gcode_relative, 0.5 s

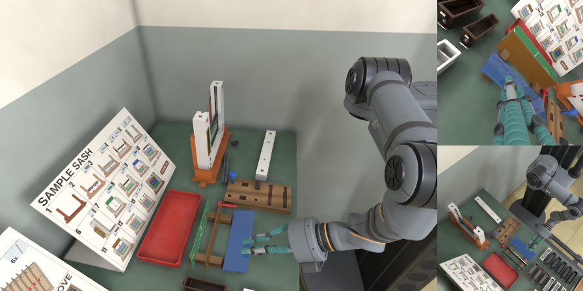R 475 236 805, 84 -6 -54, 54 -4 84, 16. Base. Camera 478 601 1468, 14 -76 -64, -99 -15 -3

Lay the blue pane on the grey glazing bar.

G91 G1 X-0.6 Y-0.4 Z22.0 A0.0 B0.0 C0.0 S0.0
